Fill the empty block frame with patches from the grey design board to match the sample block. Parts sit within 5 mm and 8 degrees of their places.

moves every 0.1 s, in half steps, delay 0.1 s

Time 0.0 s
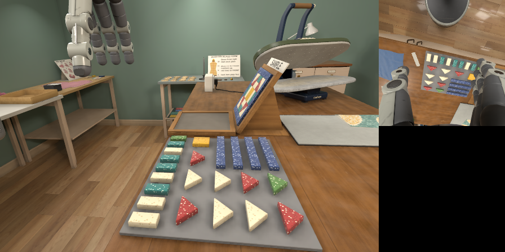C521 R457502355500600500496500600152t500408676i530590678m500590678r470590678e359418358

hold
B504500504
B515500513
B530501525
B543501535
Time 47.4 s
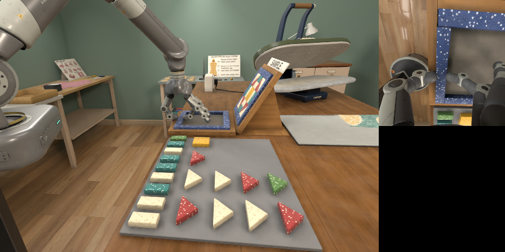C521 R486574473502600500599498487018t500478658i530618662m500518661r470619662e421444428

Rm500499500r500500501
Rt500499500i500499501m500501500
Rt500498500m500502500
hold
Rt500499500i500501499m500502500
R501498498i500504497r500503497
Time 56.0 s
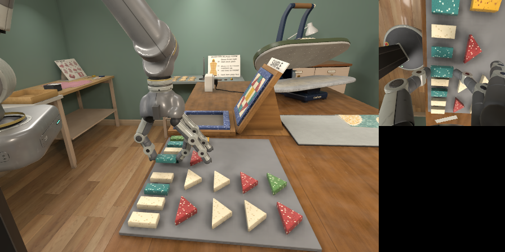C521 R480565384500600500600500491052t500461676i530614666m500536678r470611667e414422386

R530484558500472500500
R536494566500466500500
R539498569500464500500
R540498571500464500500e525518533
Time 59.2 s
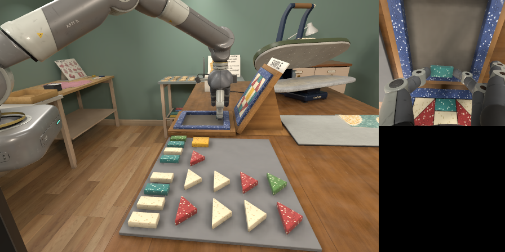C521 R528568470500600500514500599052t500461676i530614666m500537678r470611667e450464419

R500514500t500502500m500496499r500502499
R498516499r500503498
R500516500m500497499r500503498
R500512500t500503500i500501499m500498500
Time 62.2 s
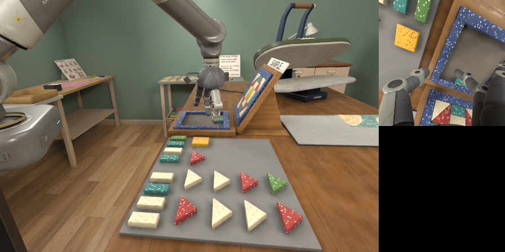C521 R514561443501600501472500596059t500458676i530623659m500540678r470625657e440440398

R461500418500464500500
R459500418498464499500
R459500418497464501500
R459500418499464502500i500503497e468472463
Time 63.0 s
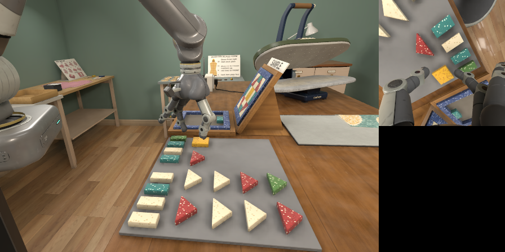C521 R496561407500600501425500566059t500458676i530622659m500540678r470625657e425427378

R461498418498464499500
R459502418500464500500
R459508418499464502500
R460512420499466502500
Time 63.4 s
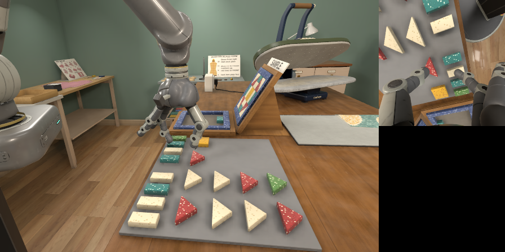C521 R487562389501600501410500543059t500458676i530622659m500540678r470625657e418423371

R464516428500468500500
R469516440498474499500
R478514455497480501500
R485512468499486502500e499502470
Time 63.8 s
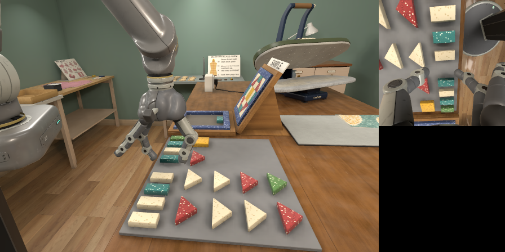C521 R479565374501600500402501521059t500458676i530622659m500540678r470625657e414421366

R488510477499490502500e499504464
R493504483500494500500e498502474
R496502492e498500487
Re501500496
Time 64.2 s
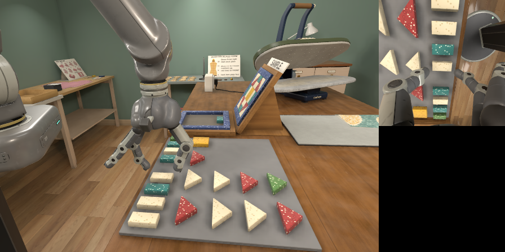C521 R477567369500600501401500514059t500458676i530622659m500540678r470625657e414422361

hold
hold
hold
R500508500498498499500
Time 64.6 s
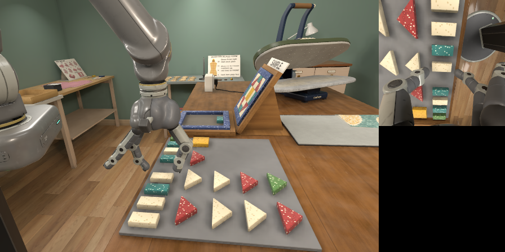C521 R477567369500600500401500514059t500458676i530622659m500540678r470625657e414422361

R501516498e514508488
R500520500e519510481
R501522498e518510483
R500520500e517510486
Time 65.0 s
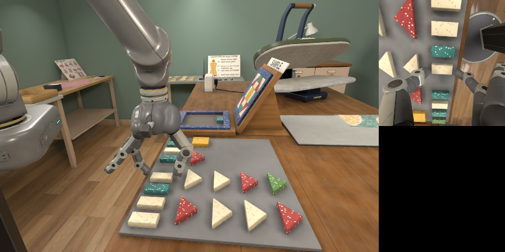C521 R477571369500600500401500513059t500458676i530622659m500540678r470625657e418424358

R500514500e512508489
R500508500e507506490
R500504500e503504490
Re502502494
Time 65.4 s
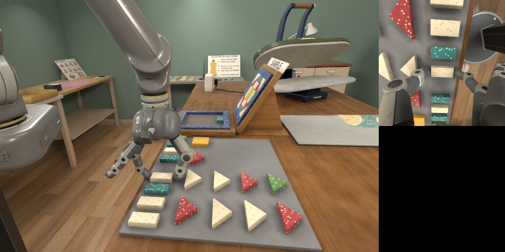C521 R477573369500600500401500513059t500458676i530622659m500540678r470625657e419425356

hold
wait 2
Rt500505500i500502498m500495500
hold
Rt500505500
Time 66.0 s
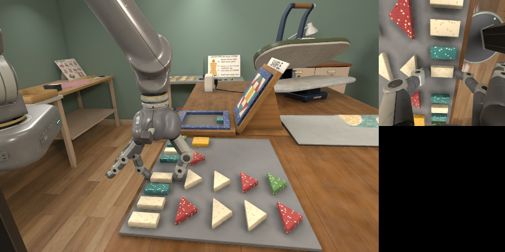C521 R477573369500600500401500513054t500460676i530622660m500538678r470625657e420425355

Rt500501500m500500501
Rt500503499i500502498m500496499r500497502
Ri500499500m500495499r500495505
Ri500498502r500493506
R500498500i500498501r500492506
R500492500
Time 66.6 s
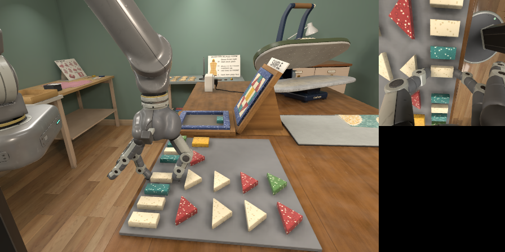C521 R477573369500600500401500513052t500462676i530617664m500537678r470619662e419425355

R500484500i500501499r500495504
R501476503i500503498r500496503
R501468509
R507462523
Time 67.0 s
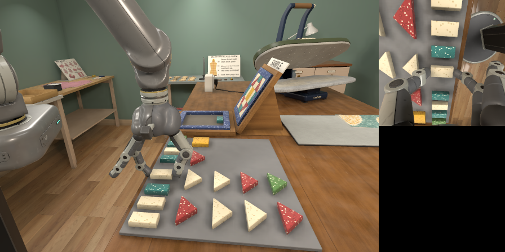C521 R477569369500600500401500513052t500462676i530614666m500537678r470613667e415423356

R514462542
R522470564
R528482582
R533492594
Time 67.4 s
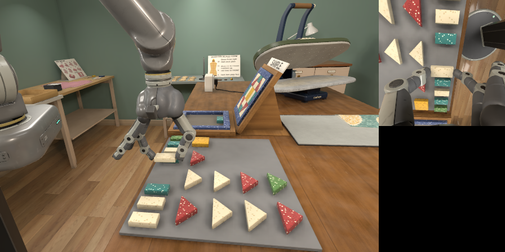C521 R481562380500600499401500513052t500462676i530617664m500537678r470611667e416422361

R533498601
R535500603
R535500603
R535500603
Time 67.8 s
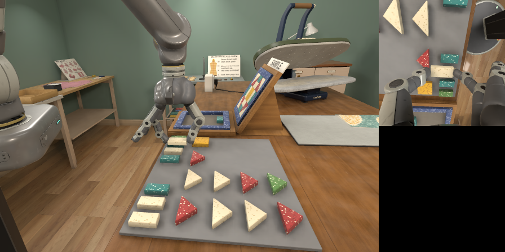C521 R489561403500600499401500514052t500462676i530617664m500537678r470611667e427427367

R535500603
R535500603
R535500603
R535502603503500499500
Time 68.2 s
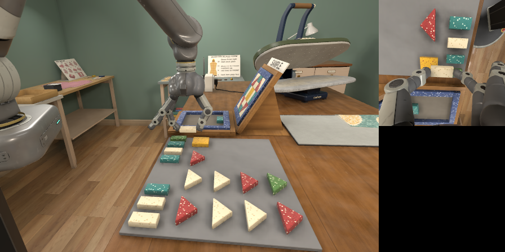C521 R496561426500600499401500514052t500462676i530617664m500537678r470611667e438434376

R535508603
R534512599
R532516592
R527516580
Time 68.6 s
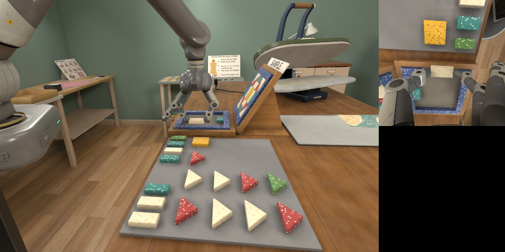C521 R504563448500600500401500514052t500462676i530617664m500537678r470611667e448444388

R522516564
R515512545
R509508526
R505502512
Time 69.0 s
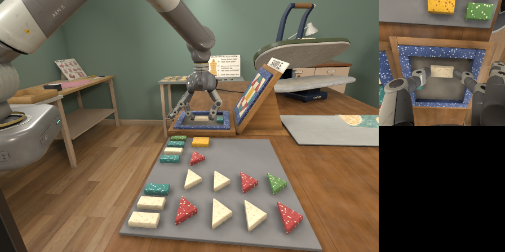C521 R508566461500600500401500514052t500462676i530617664m500537678r470611667e452451396

hold
R500500500
R500500500
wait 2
R500504500
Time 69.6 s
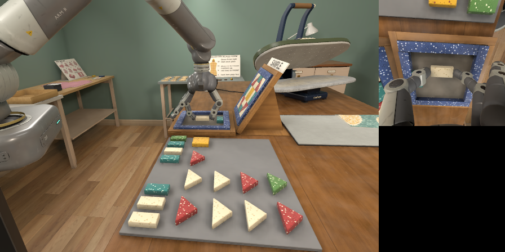C521 R509567462500600500401500513052t500462676i530617664m500537678r470611667e452451396

R500508500t500502500r500501499
R500512500i500501499m500497500
R498514499i500502498r500502498
R498516499501502498500r500503498
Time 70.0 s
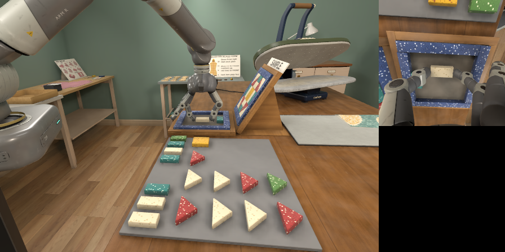C521 R509569462500600500401500513052t500461676i530616664m500537678r470612667e453452396

R500514500t500502500
R500510500500500500500i500505496r500503499
hold
R501502498r500501499
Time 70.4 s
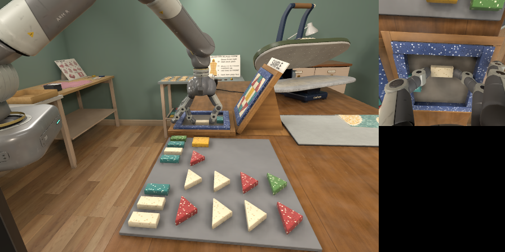C521 R509572462501600500401501514052t500461676i530616665m500537678r470616664e453453397

Rr500502498
R500500500
Rr500501499
Rt500501500m500498500
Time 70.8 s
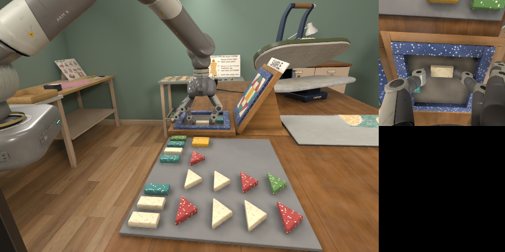C521 R509572462501600500401501514052t500461676i530618663m500537678r470617663e453453396

Ri500501500m500499500
Rt500499500i500501500m500501500
Rt500498500m500502500
Rt500496500m500504500
Rt500497500i500499501m500503500
hold
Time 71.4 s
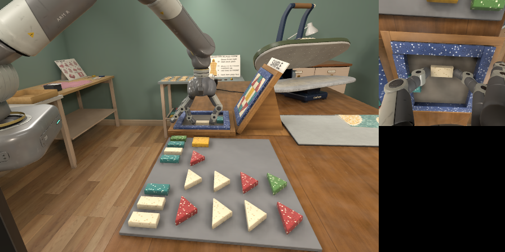C521 R509572462501600500401501514057t500459676i530618663m500539678r470617663e453453396

Rm500502500
hold
R500490500
R500478500
R497468495i500503498m500499500r500503497
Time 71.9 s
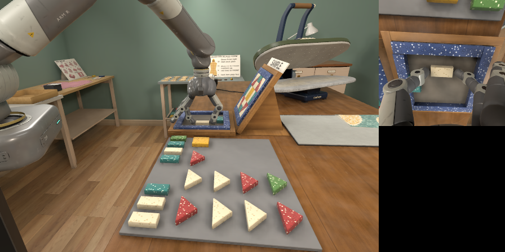C521 R509570462501600500401501514060t500458676i530618663m500541678r470617663e452452396

R493462487i500505496r500506496
R485464474i500505495r500506495
R477470459i500505496r500505496
R470484442
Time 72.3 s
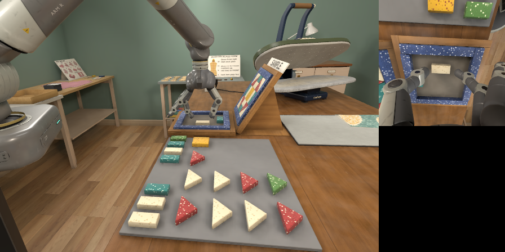C521 R506563458501600500401501514060t500458676i530622660m500541678r470622659e448445391

R463494432i500502498
R457500424
R456500421
R456504419499500502500
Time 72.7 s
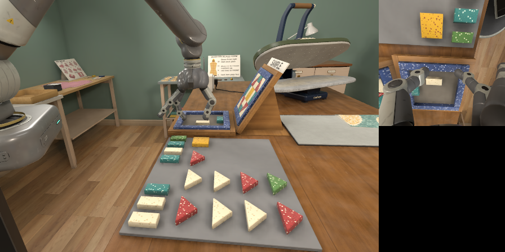C521 R499561445501600500401501514060t500458676i530624657m500541678r470624657e442438384

R456510419
R459514424499498502500
R461516431
R469518444
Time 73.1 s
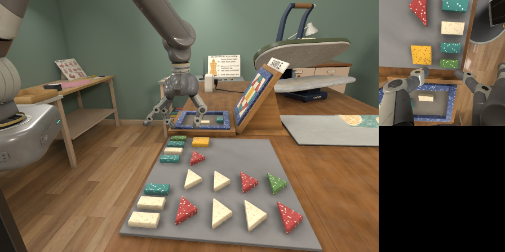C521 R488564425501600501401501513060t500458676i530624657m500541678r470624657e431430374

R476516457
R486510472
R490506484
hold
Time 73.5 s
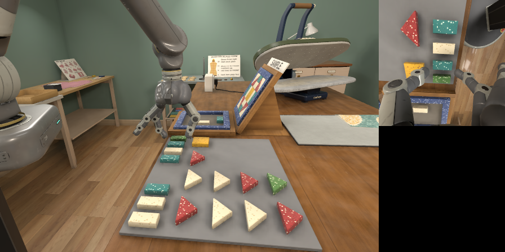C521 R484567417501600501401501513060t500458676i530624657m500540678r470624657e429428371

hold
R500500500
hold
hold
R500490500
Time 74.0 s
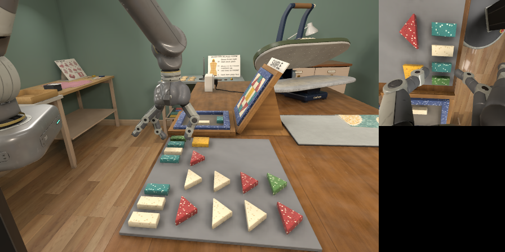C521 R483567417500600500401500513060t500458676i530624657m500540678r470624657e429428371

R500478500
R501474498
R499476496
R499486489
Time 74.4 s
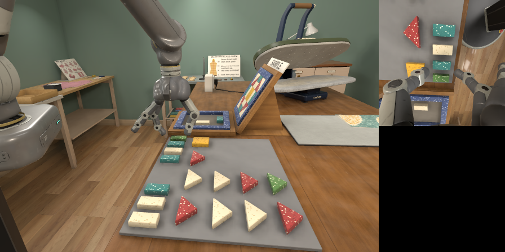C521 R483563416501600500401500513060t500458676i530624657m500540678r470624657e426427371

R498496480
R498504474
R496510472
R497514470
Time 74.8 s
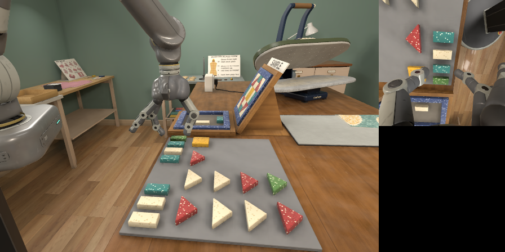C521 R483562411500600500401500513060t500458676i530624657m500540678r470624657e424425369

R496518472
R497518476
R498514480
R499510489
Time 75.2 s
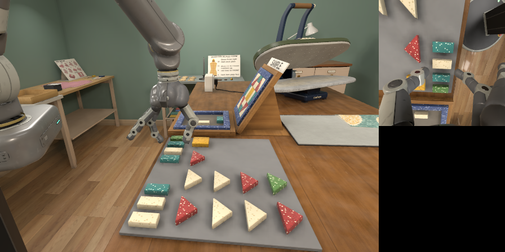C521 R482566406500600500401500513060t500458676i530624657m500540678r470624657e425426367

R500506494
hold
hold
R500500500
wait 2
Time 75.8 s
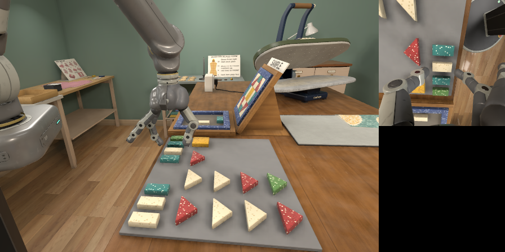C521 R482567405500600500401500513060t500458676i530624657m500540678r470624657e425426367

R498508499
R498516499
R500520500
R500522500499500502500
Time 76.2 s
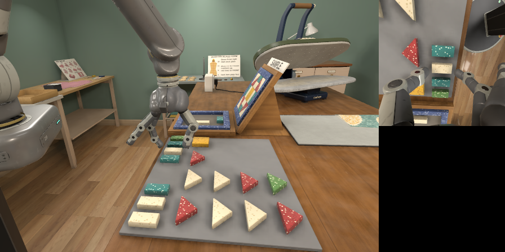C521 R482570405500600500401500513060t500458676i530624657m500540678r470624657e427427367

R498520499
R500514500
R500508500
R500504500
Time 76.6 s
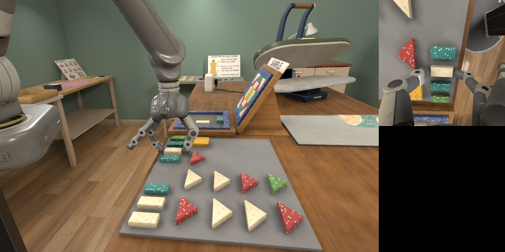C521 R482573405499600500401499513060t500458676i530624657m500540678r470624657e430429367

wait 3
Rt500505500m500495500
hold
Rt500505500m500495500
Rt500505500m500495500
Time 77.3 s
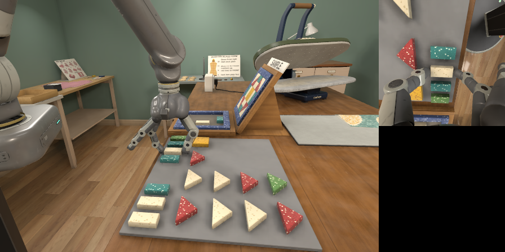C521 R482573405500600500401500513054t500460676i530624657m500537678r470624657e430429367

Rt500503499i500499501m500496499r500499501
Ri500495505m500495499r500494505
Rt500504499i500493506m500494499r500493506
R500498500i500493506r500492506
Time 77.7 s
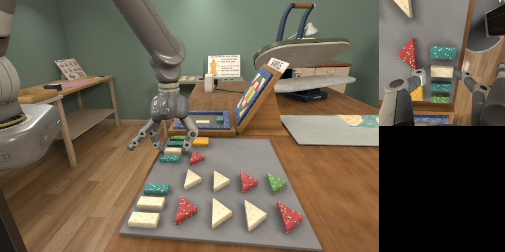C521 R482573405500600500401500513052t500461676i530622659m500536678r470621660e430429367

R500492500r500493505
R500484500i500495503r500494504
R501476503
R503466509i500496503r500497502
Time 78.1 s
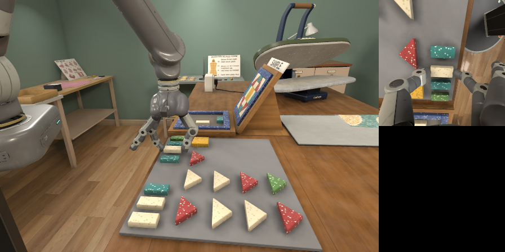C521 R482570405500600500401500513052t500461676i530614665m500536678r470612666e428428367

R509462524i500497502
R515464540
R523470560
R530482579
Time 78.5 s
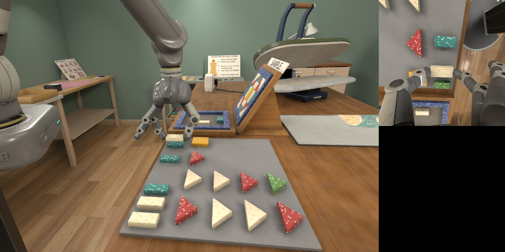C521 R485562413500600500401500513052t500461676i530611668m500536678r470611667e427427370

R534494591
R537498596
R538500600501500498500
R538500600
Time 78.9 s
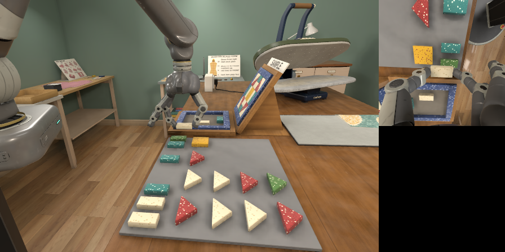C521 R493561434499600500401499513052t500461676i530611668m500536678r470611667e437434379

R538500600
R536500597
R536502597
R538506600
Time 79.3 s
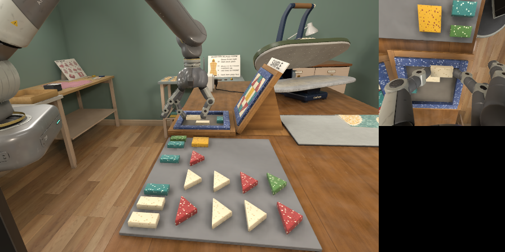C521 R501561456499600500401499513052t500461676i530611668m500536678r470611667e446444391

R536512597
R532516590
R528518576
R523516560
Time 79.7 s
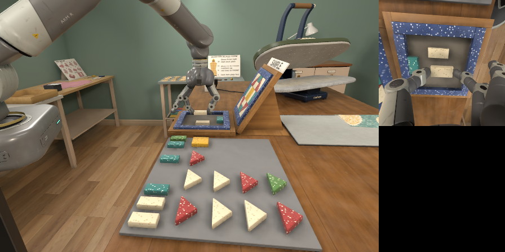C521 R509565476499600499401499513052t500461676i530611668m500536678r470611667e453457405

R516512543
R511506524
R505504512
hold
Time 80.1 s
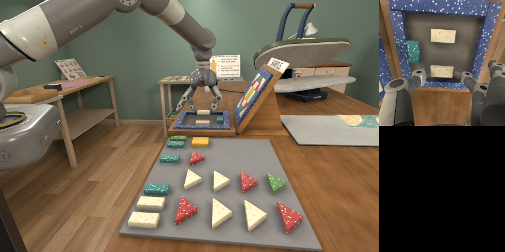C521 R511567483500600500401500513052t500461676i530611668m500536678r470611667e454463411

hold
R501498498501500498500
hold
hold
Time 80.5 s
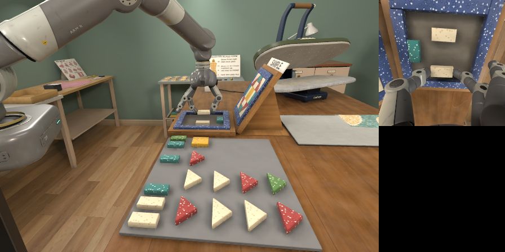C521 R512567483501600500401501513052t500461676i530611668m500536678r470611667e454462410

R500500500
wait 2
R500504500500502500500t500503500m500495499
R500508500i500501499r500501500
R500512500500502500500i500502499m500496499r500502499
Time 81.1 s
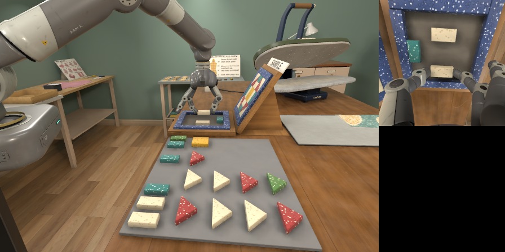C521 R512568483501600500401501514052t500461676i530611667m500536678r470611667e454463411

R500514500i500503498r500502498
R500516500t500503499i500503498r500502498
R500516500r500503498
R500510500i500502499
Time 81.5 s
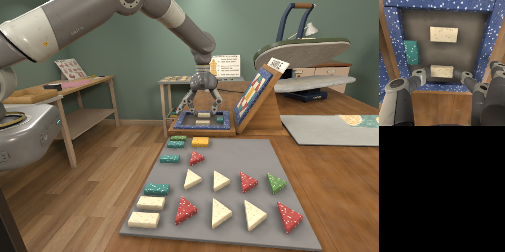C521 R512571483501600500401501515052t500461676i530614665m500536678r470614665e455464411

R500506500t500502500i500502499
Rr500501499
hold
Rm500497500
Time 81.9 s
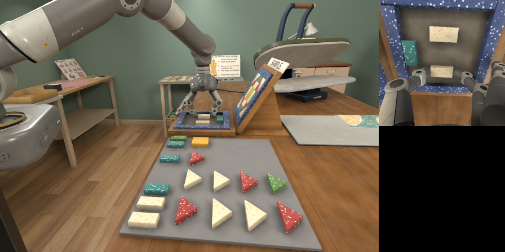C521 R512572483501600500401501515052t500461676i530616664m500536678r470616664e455464411

hold
hold
Rt500501500m500499500
Rt500499500m500501500
Rt500498500m500502500
Rt500496500m500504500
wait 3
R498498499m500502500
R498490499m500503500
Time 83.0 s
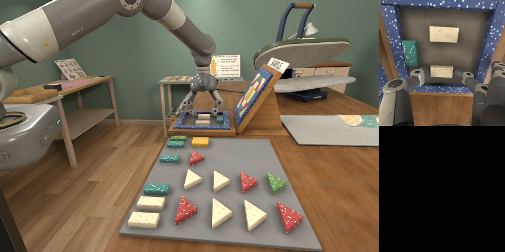C521 R512572483501600500401501515059t500457676i530616664m500540678r470616664e455464411

R501478498i500502498m500501500r500502499
R500466494i500505496r500505496
R496462486i500507495r500506495
R489466467i500506495r500505496
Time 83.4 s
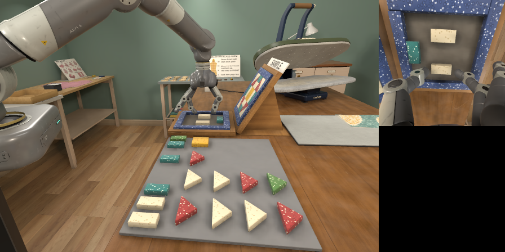C521 R511565482501600500401501515061t500457676i530621660m500541678r470620661e453460409

R483472448r500504497
R476482430t500500499i500502498r500502498
R470494415i500504496
R467500404r500500499
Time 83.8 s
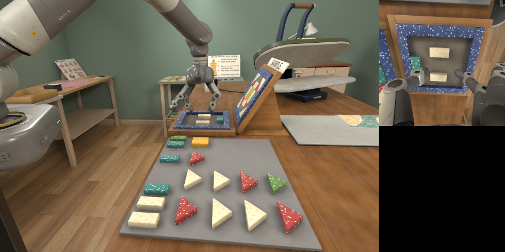C521 R506561467501600500401501515061t500457676i530621660m500541678r470622660e449449398

R466500401i500505496
R465498399499498502500r500503497
R465498399i500503497r500503497
R467500399r500503497
